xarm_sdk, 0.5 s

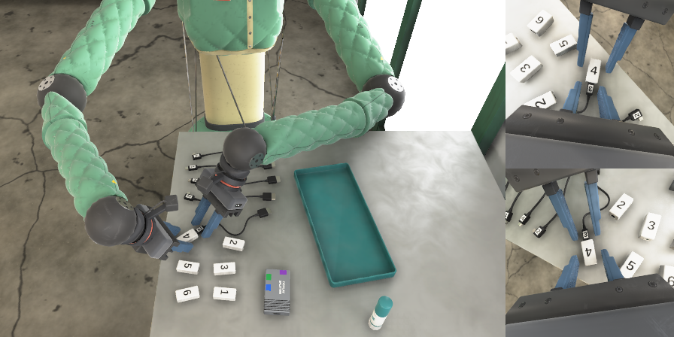R 955 -177 17, -30 49 -82, 85 53 0, 42. L 927 -129 17, 30 -49 -82, -85 -53 0, 31. Camera 1497 -75 839, -66 7 -75, 10 100 0
right.set_servo_cartesian([955.3, -177.0, 16.8, -180.0, -35.1, 121.9])
right.set_gripper_position(325)
left.set_servo_cartesian([927.0, -129.1, 17.2, 179.8, -34.8, -58.1])
left.set_gripper_position(237)

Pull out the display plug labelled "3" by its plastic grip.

right.set_servo_cartesian([955.2, -177.6, 17.1, -180.0, -35.2, 122.0])
right.set_gripper_position(3)
left.set_servo_cartesian([927.2, -129.4, 17.6, 179.9, -34.7, -58.1])
